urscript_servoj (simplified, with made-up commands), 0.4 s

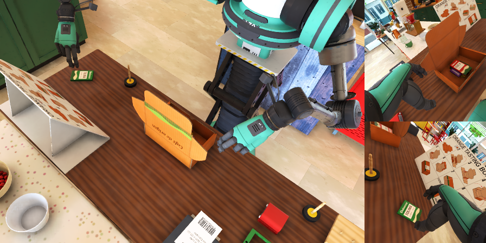R joints 65 78 -74 65 126 -61 -71, 472 -526 993, 2 1 -100, 73 68 2, 72, tips 15 3 124, 24 90 125, 6 90 125, -10 40 66, -21 39 60. L joints 18 38 -7 123 57 -87 16, 435 180 1063, -10 -24 -97, -93 36 1, 72, tips 15 -3 124, 24 -90 126, 6 -90 125, -10 -40 66, -21 -39 59. Torso joints 360. Base. Camera 913 310 1750, -50 -34 -80, -63 78 6
right: servoj([1.1308, 1.3699, -1.2902, 1.1327, 2.1975, -1.0633, -1.2311])
right: rq_move(64)
right: set_thumb([0.015, 0.003, 0.124])
right: set_index([0.024, 0.090, 0.125])
right: set_middle([0.006, 0.090, 0.125])
right: set_ring([-0.010, 0.040, 0.066])
right: set_little([-0.021, 0.039, 0.060])
left: servoj([0.3216, 0.6639, -0.1148, 2.1400, 0.9877, -1.5254, 0.2814])
left: rq_move(63)
left: set_thumb([0.015, -0.003, 0.124])
left: set_index([0.024, -0.090, 0.126])
left: set_middle([0.006, -0.090, 0.125])
left: set_ring([-0.010, -0.040, 0.066])
left: set_little([-0.021, -0.039, 0.059])
set_torso([0.360])
set_base([0.000, 0.000, 0.0000])

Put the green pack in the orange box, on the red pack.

right: servoj([1.0043, 1.2849, -1.2925, 1.0312, 2.2742, -0.9755, -1.3548])
right: set_index([0.024, 0.091, 0.125])
right: set_ring([-0.010, 0.040, 0.065])
left: set_middle([0.006, -0.091, 0.125])
set_base([0.000, 0.000, 0.0001])
